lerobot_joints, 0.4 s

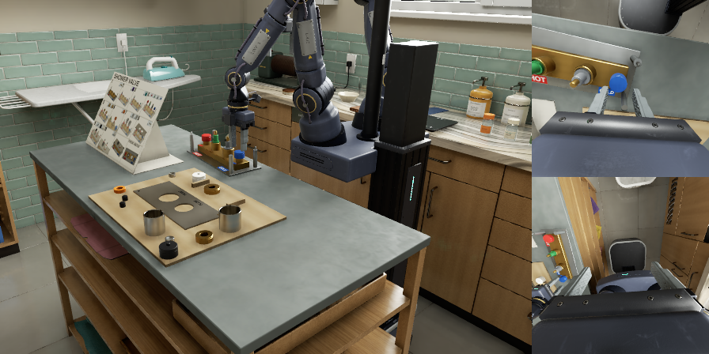R joints -50 31 0 74 -13 90 51, 371 70 346, 0 0 -100, 0 -100 0, 110. L joints 19 -4 -36 134 -24 35 -125, 181 422 91, 0 1 -100, -100 -5 0, 44. Torso joints 561. Base. Camera -947 1272 563, 70 -60 -38, -65 -76 1
{"right_j1.pos": -49.6, "right_j2.pos": 31.4, "right_j3.pos": -0.1, "right_j4.pos": 73.8, "right_j5.pos": -12.8, "right_j6.pos": 90.3, "right_j7.pos": 51.2, "right_grip.pos": 100, "left_j1.pos": 19.4, "left_j2.pos": -3.7, "left_j3.pos": -36.3, "left_j4.pos": 133.7, "left_j5.pos": -24.2, "left_j6.pos": 34.5, "left_j7.pos": -124.8, "left_grip.pos": 40, "t1.pos": 560.8, "forward.pos": 0.0, "left.pos": 0.0, "turn_left.pos": 0.0}

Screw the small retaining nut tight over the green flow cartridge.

{"right_j1.pos": -49.6, "right_j2.pos": 31.5, "right_j3.pos": -0.1, "right_j4.pos": 73.8, "right_j5.pos": -12.8, "right_j6.pos": 90.3, "right_j7.pos": 51.2, "right_grip.pos": 100, "left_j1.pos": 27.9, "left_j2.pos": -4.8, "left_j3.pos": -48.1, "left_j4.pos": 122.9, "left_j5.pos": -12.1, "left_j6.pos": 41.6, "left_j7.pos": -117.5, "left_grip.pos": 40, "t1.pos": 560.8, "forward.pos": 0.1, "left.pos": 0.0, "turn_left.pos": 0.0}
